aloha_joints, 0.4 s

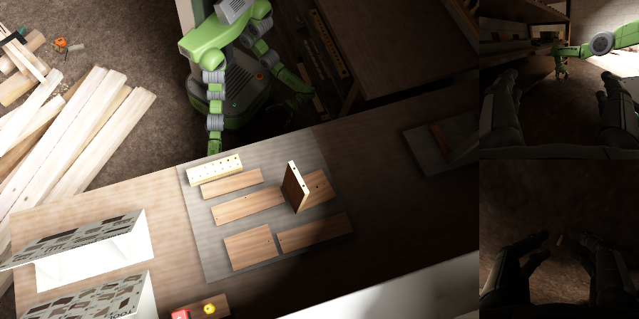R joints 55 2 52 29 17 -103 -25, 289 -606 53, -23 -12 -97, 97 5 -24, 30, tips 18 -23 146, 18 23 146, -18 23 147, -18 -23 146. L joints -6 -23 74 40 127 -116 38, 423 -92 331, -19 -98 -4, -98 19 -2, 126, tips 18 74 147, 18 -73 147, -18 -74 147, -18 74 146. Torso joints 21. Base. Camera 909 -1008 2208, -25 29 -92, 79 61 -2
[-0.109, -0.406, 1.297, 0.692, 2.209, -2.030, 0.662, 1.00, 0.018, 0.074, 0.147, 0.018, -0.073, 0.147, -0.018, -0.074, 0.147, -0.018, 0.074, 0.146, 0.957, 0.036, 0.913, 0.498, 0.297, -1.790, -0.441, 0.24, 0.018, -0.023, 0.146, 0.018, 0.023, 0.146, -0.018, 0.023, 0.147, -0.018, -0.023, 0.146, 0.021, 0.000, 0.000, 0.000]

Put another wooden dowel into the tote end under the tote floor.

[-0.108, -0.406, 1.296, 0.692, 2.209, -2.030, 0.662, 1.00, 0.018, 0.074, 0.147, 0.018, -0.073, 0.147, -0.018, -0.073, 0.147, -0.018, 0.074, 0.146, 1.090, 0.025, 0.931, 0.468, 0.509, -1.709, -0.232, 0.24, 0.018, -0.023, 0.146, 0.018, 0.023, 0.146, -0.018, 0.024, 0.147, -0.018, -0.024, 0.146, 0.021, 0.000, 0.000, 0.000]
